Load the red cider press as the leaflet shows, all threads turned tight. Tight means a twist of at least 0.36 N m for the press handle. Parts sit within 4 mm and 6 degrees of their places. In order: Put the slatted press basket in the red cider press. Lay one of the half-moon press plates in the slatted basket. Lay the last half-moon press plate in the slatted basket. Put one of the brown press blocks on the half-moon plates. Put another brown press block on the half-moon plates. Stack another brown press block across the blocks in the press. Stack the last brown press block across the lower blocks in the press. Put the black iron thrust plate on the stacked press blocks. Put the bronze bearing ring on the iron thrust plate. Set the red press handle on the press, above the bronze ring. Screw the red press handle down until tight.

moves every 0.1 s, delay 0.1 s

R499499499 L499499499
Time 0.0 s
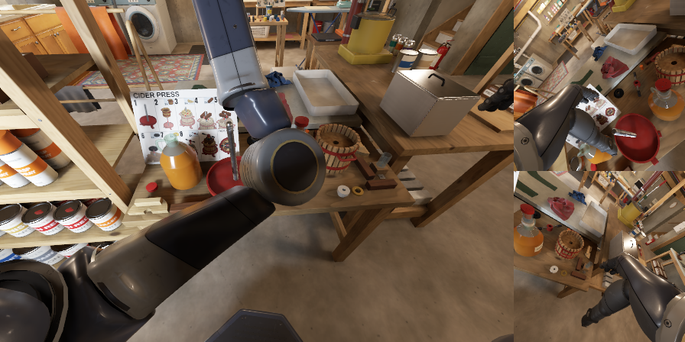C548 R608547321500600500512500599096t515488623i521606624m504606625r487607622l472604602e626547241 L489546370500600500488500401096t515512623i521394624m504394625r487393622l472396602e506547294

hold
L498500499i501500500r500511501l500502501
Li502500500m501500500r500542494l502524507
Li502500500m502500500r502563467l506554496
Lr503551448l507561468
Ll504538454
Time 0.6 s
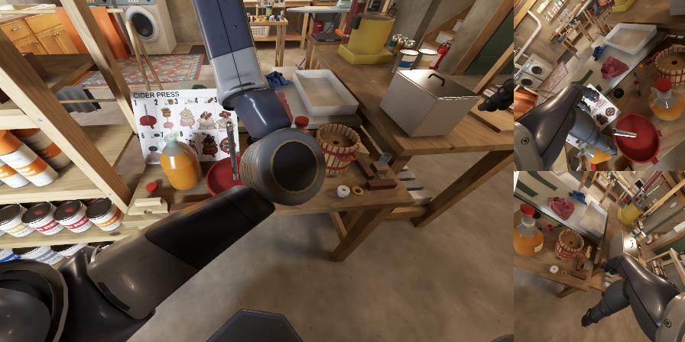C548 R608547321500600500512500599096t515488623i521606624m504606625r487607622l472604602e626547241 L488546370500600500488500401096t515512623i523395624m505394625r488449603l476437606e506547294

Ll502511463
Ll500500483
Lr500500495l501500494
hold
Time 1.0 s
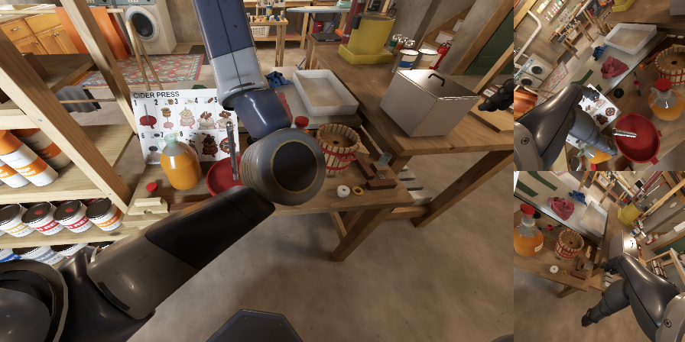C548 R608547321500600500512500599096t515488623i521606624m504606625r487607622l472604602e626547241 L488546370500600500488500401096t515512623i523394624m506394625r490460571l479461562e506547294

Ri501500500r500489501l500498501 Lr500500498
Ri502500500m501500500r500458494l502476507 Lr500500499
Ri502500500m502500500r502437467l506446496
Rm502500500r503449447l507439468
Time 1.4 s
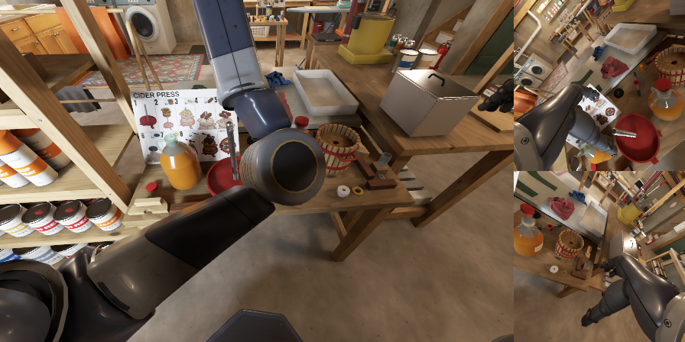C548 R608547321500600500512500599096t515488623i522605624m504606625r487590622l472598605e626547241 L488546370500600500488500401096t515512623i523394624m506394625r490460567l479461559e506547294

Rr502476456l505461455
Rr501496479l501489465
Rl500501483
Rr500500498
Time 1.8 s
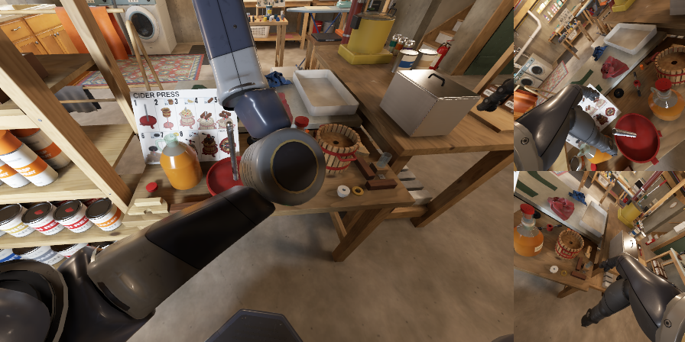C548 R608547321500600500512500599096t515488623i523606624m506606625r490539570l478539564e626547241 L488546370500600500488500401096t515512623i523394624m506394625r490460567l479461559e506547294

Rr500501496l501500497 L499499499
L499497499501499499500
Rr500500498 L499495499502498499500e499503502
Rr500500499 L500492500504497498500e498506504
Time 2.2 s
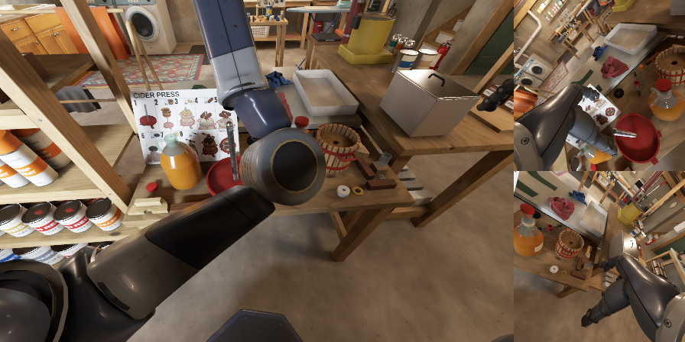C548 R608547321500600500512500599096t515488623i523606624m506606625r490540567l479539560e626547241 L489546370500600500489500401096t515512623i523394624m506394625r490460567l479461559e506547293

L500489500505496497500e498507504
R498499499 L501485500507495497500e497508506
L503483500508494496500e497510506
L506481499509494495500e496512507
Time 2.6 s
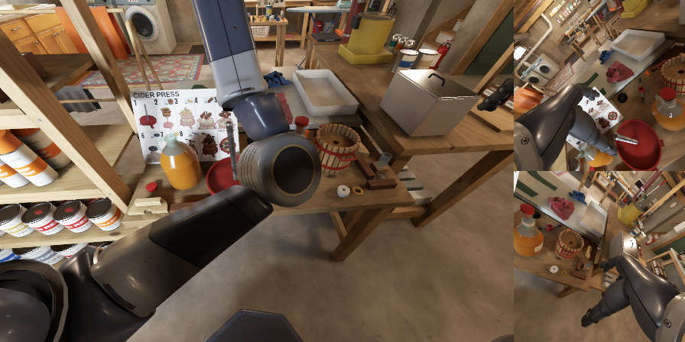C548 R608547321500600500512500599096t515488623i523606624m506606625r490540566l479539560e626547241 L490540371504599510496510401096t515512623i523394624m506394625r490460567l479461559e505551296

L510479498510495495500e495512508
L513478496511495495500e494513509
L517478494512496494500e494516508
L522479492512498494500e493517508
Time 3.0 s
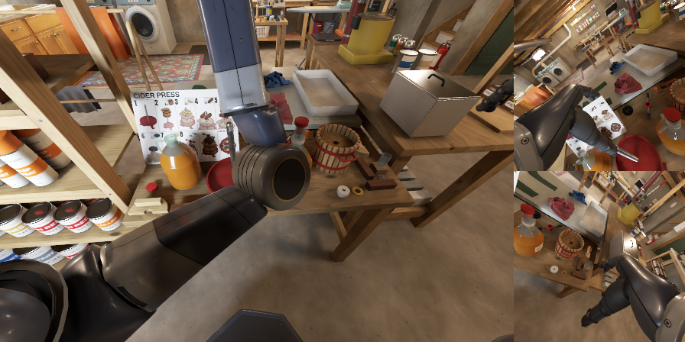C548 R608547321500600500512500599096t515488623i523606624m506606625r490540566l479539560e626548241 L495532371510596526505525403096t515512623i523394624m506394625r490460567l479461559e502557299

Re500501502 L528481489512499495500e491517509
L534484485511501495500e491516509
L539490482510504495500e489519509
L543498479509505496500e488520509
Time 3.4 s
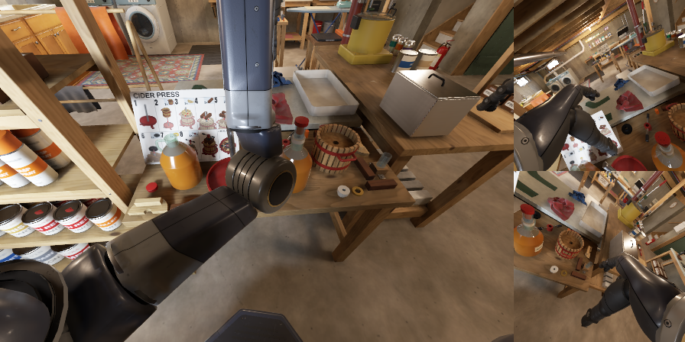C548 R608546321500600500512500599096t515488623i523606624m506606625r490540566l479539560e626548241 L507524367516590541508540409096t515512623i523394624m506394625r490460567l479461559e500562302

L547505475507507496500e488520508
L550515472505509497500e487520508
L551524469503510499500e487518507
L550535467500510501500e487518506
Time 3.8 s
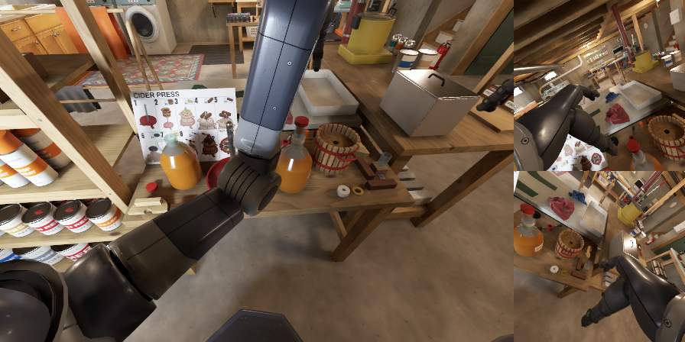C548 R608547321500600500512500599096t515488623i523606624m506606625r490540566l479539560e626548241 L529526357525584549502550413096t515512623i523394624m506394625r490460567l479461559e494570306

L546544465497511502500e487516506
L542552463495511503500e487516505
L536558461493510504500e487515504
L528563460491509506500e487513504
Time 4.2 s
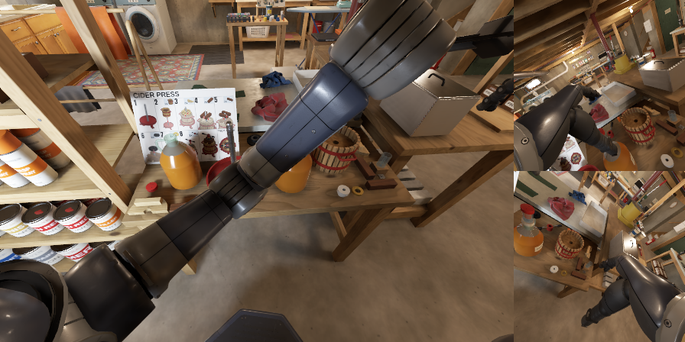C548 R608547321500600500512500599096t515488623i523606624m506606625r490540566l479539560e625548241 L552549340529587541485546413096t515512623i523394624m506394625r490460567l479461559e487580309

L520566461490508507500e488513503
L513567462489506507500e489513502
L506566463489505508500e489511502
L500563464489504509500e490510502
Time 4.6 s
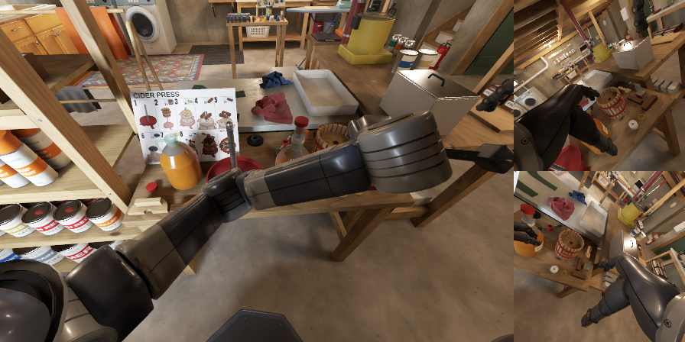C548 R608547321500600500512500599096t515488623i523606624m506606625r490540566l479539560e625548241 L560575324524593527473533410096t515512623i523394624m506394625r490460567l479461559e483584310

L494558467489503509500e492509501
L490552470490502509500e493508500
L489545473491501508500e494506500
L488539476493500507500e495505500
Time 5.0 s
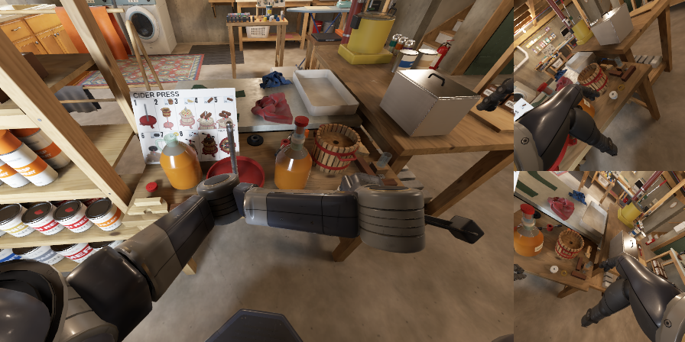C548 R607547321500600500512500599096t515488623i523606624m506606625r490540566l479539560e625548241 L558604308510599509465512407096t515512623i523394624m506394625r490460567l479461559e479589310

L488531481494500506500e495505500
L489523485495500505500e496504500
L491516489497500504500e498502500
L494509493498500502500e499501500
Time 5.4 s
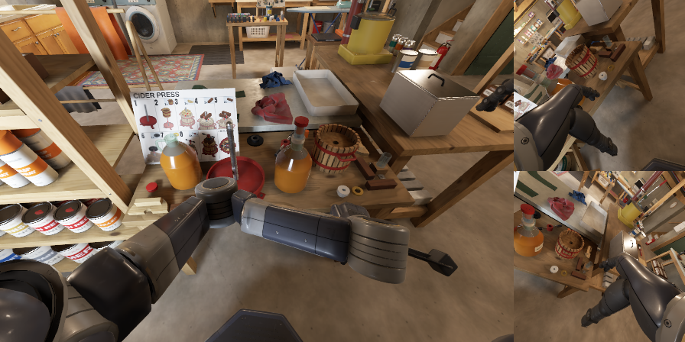C548 R608547321500600500512500599096t515488623i523606624m506606625r490540566l479539560e625548241 L553616300502600502465502407096t515512623i523394624m506394625r490460567l479461559e477591310

hold
L499500499
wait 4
L498499499
hold
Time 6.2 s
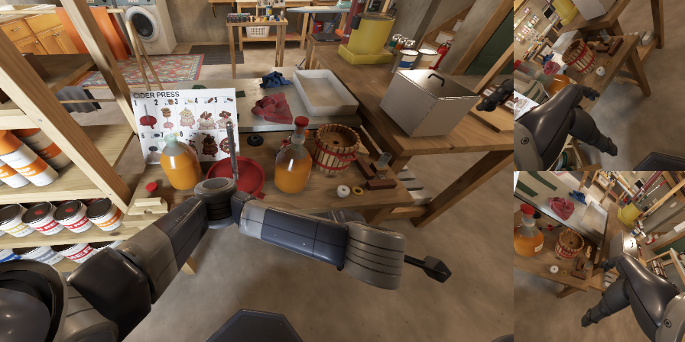C548 R608547321500600500512500599096t515488623i523606624m506606625r490540566l479539560e625548242 L552619299500600500464500407096t515512623i523394624m506394625r490460567l479461559e477591310

hold
L499499499
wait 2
R499497499 L499496499
R499492499e500492499 L499492499e501492500
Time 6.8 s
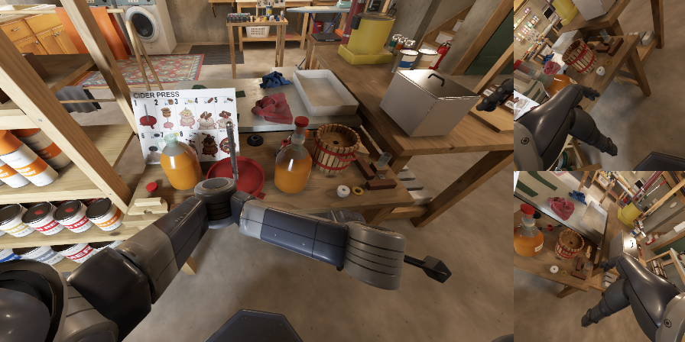C548 R608547321500600500512500599096t515488623i523606624m506606625r490540566l479539560e625548242 L552619299500600500465500407096t515512623i523394624m506394625r490460567l479461559e476591310

R498486499e500486499 L499486499e500485500
R498481498e500482500 L499481499e500481500
R498477498e500480501 L499478499e501479500
R499474499e499477502 L499475499e502478500
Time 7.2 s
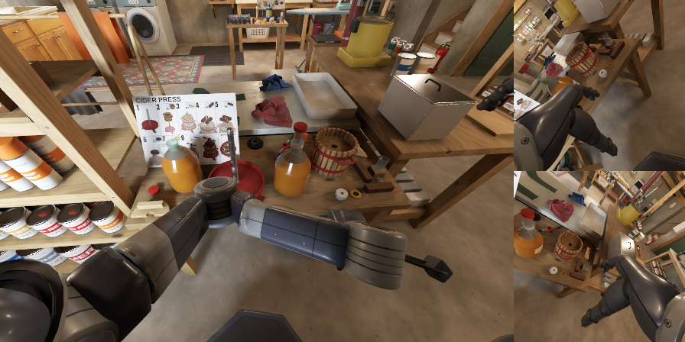C548 R607546321500600500512500599096t515488623i523606624m506606625r490540566l479539560e625547241 L552618299500600500465500407096t515512623i523394624m506394625r490460567l479461559e477590310

R499476499e500479502 L499477499e501479500
R499478499e500480501 L499478499e501479500
R498480499e500481500 L499480499e500480500
R498480499e500481501 L499480499e500480500
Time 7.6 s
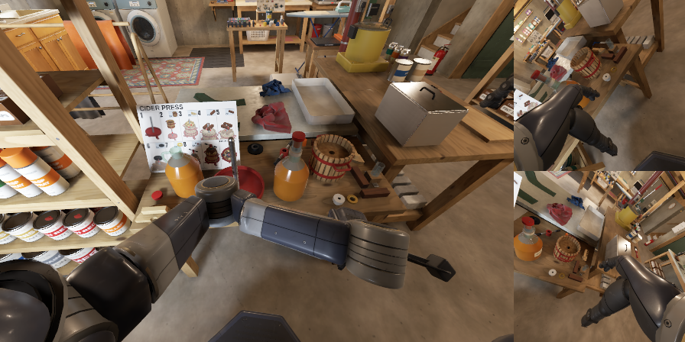C548 R608545321500600500512500599096t515488623i523606624m506606625r490540566l479539560e625546242 L552617299500600500464500407096t515512623i523394624m506394625r490460567l479461559e477590310

R498479499e500480501 L499479499e500480500
R499479499e500480500 L499480499e500480500
R499479499e500480500 L498480499e500480500
R499480499e500482501 L498480499e500481500
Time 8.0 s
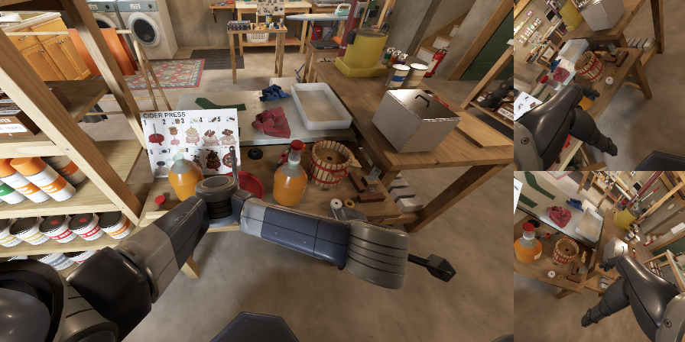C548 R608545321500600500512500599096t515488623i523606624m506606625r490540566l479539560e625547242 L552617299500600500464500407096t515512623i523394624m506394625r490460567l479461559e477591310

R498481499e500483501 L499481499e500482500
R498481499e500482501 L499481499e501481500
R498481499e500482500 L499482499e500482500
R499481498e500483500 L499482499e500482499
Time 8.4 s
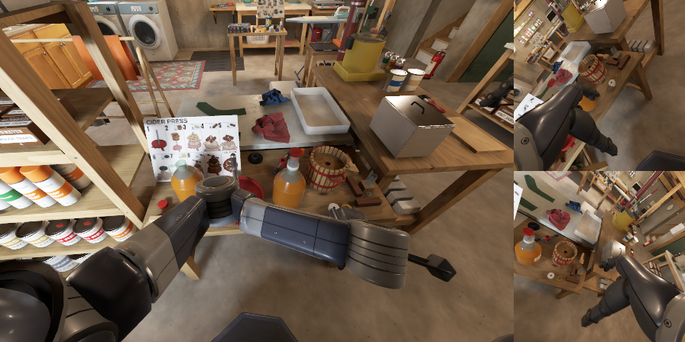C548 R607545321500600500512500599096t515488623i523606624m506606625r490540566l479539560e625546242 L552617299500600500465500407096t515512623i523394624m506394625r490460567l479461559e477590310

R499481498e500482500 L499481499e500481499
R498479499e500480500 L499479499e500479500
R498479499e500480501 L498479499e500479500
R498480499e500481501 L498480499e500480500
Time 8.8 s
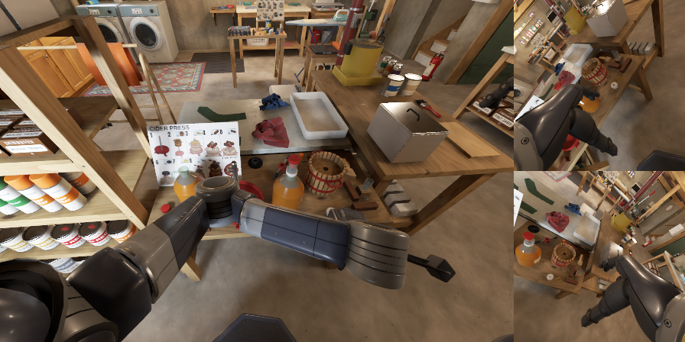C548 R607545321500600500512500599096t515488623i523606624m506606625r490540566l479539560e625546242 L552617299500600500464500407096t515512623i523394624m506394625r490460567l479461559e477590310

R498484499e501484500 L499484499e500482499
R499489499e501488499 L499489499e499486499
R499494498
hold
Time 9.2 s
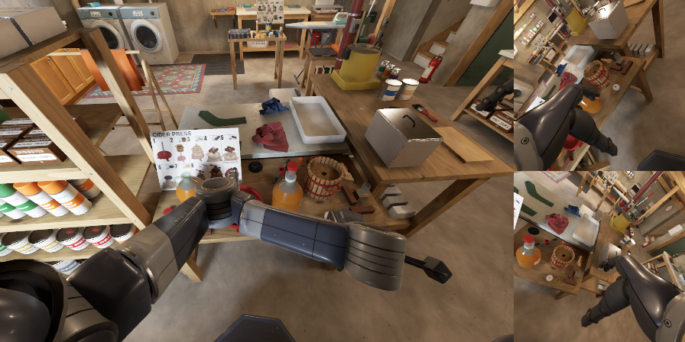C548 R608547321500600500512500599096t515488623i523606624m506606625r490540566l479539560e625548241 L552619299500600500464500407096t515512623i523394624m506394625r490460567l479461559e476591310

hold
hold
hold
L499498499
Re500507510
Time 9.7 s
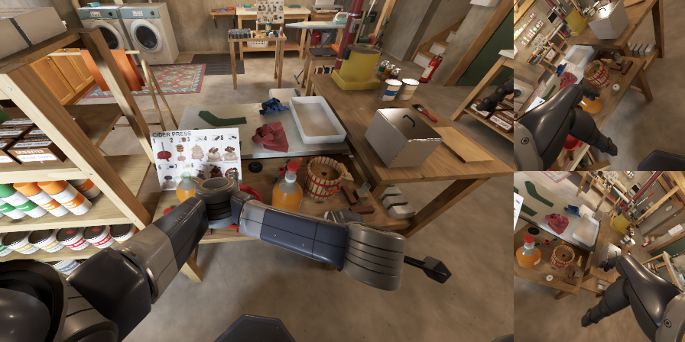C548 R607547321500600500512500599096t515488623i523606624m506606625r490540566l479539560e625547241 L552619299500600500464500407096t515512623i523394624m506394625r490460567l479461559e476591310

Re500517521
Re499521526
Re497518526
hold
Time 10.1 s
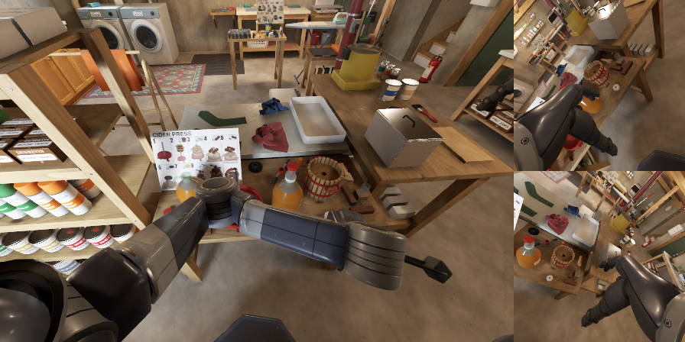C548 R607547321499600500512500599096t515488623i523606624m506606625r490540566l479539560e625554248 L552619299500600500464500407096t515512623i523394624m506394625r490460567l479461559e476591310

hold
hold
hold
hold
